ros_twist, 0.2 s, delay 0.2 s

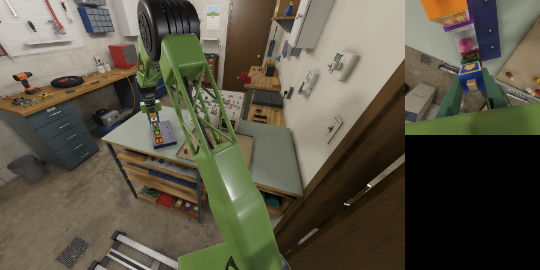R 848 274 189, 0 0 -100, 11 -99 0, 37. Base. Head -14 38. Camera 24 173 691, 76 -20 -61, -25 -97 0

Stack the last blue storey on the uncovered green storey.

twist: {linear: {x: 0.001, y: 0.000, z: -0.022}, angular: {x: 0.00, y: 0.00, z: 0.00}}
gripper: {position: 0.027}
cmd_vel: {linear: {x: 0.000, y: 0.000}, angular: {z: 0.00}}
head: {pan: 0.00, tilt: 0.00}
